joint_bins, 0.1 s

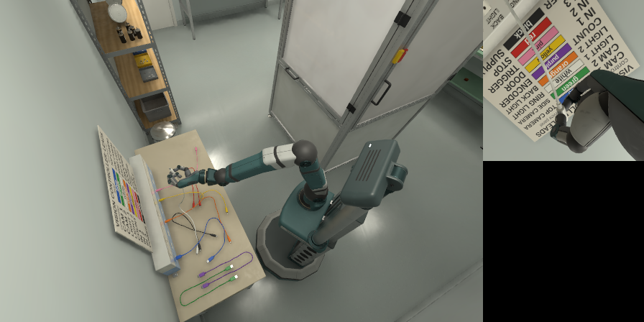R joints -35 17 109 -39 -95, 633 362 430, 100 -3 8, 3 100 -5, 2, tips 18 34 106, 18 57 109, 7 45 62. Torso joints 621. Base. Camera 97 591 1283, 30 -45 -84, -82 -57 1

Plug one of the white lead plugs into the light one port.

127 122 126 132 122 0 128 128 128 128 128 128 128 128 128 128 128 128 128
